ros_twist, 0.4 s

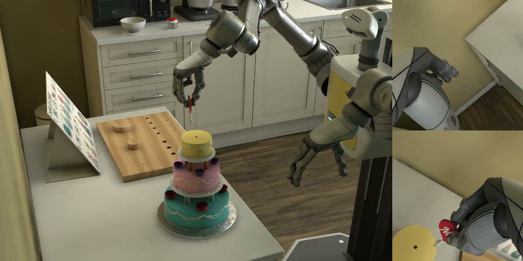R 675 106 380, 0 0 -100, 100 -1 0, 0, tips 17 43 134, 26 60 135, 7 58 135, -11 47 60. L 463 500 343, 0 0 -100, -100 0 0, 104, tips 9 10 133, 25 -112 135, 6 -113 135, -11 -113 131. Base. Camera 956 1390 947, -20 -87 -45, -97 23 -1

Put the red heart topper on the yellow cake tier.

right_twist: {linear: {x: -0.024, y: 0.058, z: -0.018}, angular: {x: 0.02, y: 0.00, z: -0.04}}
right_gripper: {position: 0.000}
right_thumb: {thumb_x: 0.000, thumb_y: 0.000, thumb_z: 0.000}
right_index: {index_x: 0.000, index_y: 0.000, index_z: 0.000}
right_middle: {middle_x: 0.000, middle_y: 0.000, middle_z: 0.000}
right_ring: {ring_x: 0.000, ring_y: 0.000, ring_z: 0.000}
left_twist: {linear: {x: 0.000, y: 0.000, z: 0.000}, angular: {x: 0.00, y: 0.00, z: 0.00}}
left_gripper: {position: 0.104}
left_thumb: {thumb_x: 0.000, thumb_y: 0.000, thumb_z: 0.000}
left_index: {index_x: 0.000, index_y: 0.000, index_z: 0.000}
left_middle: {middle_x: 0.000, middle_y: 0.000, middle_z: 0.000}
left_ring: {ring_x: 0.000, ring_y: 0.000, ring_z: 0.000}
cmd_vel: {linear: {x: 0.000, y: 0.000}, angular: {z: 0.000}}
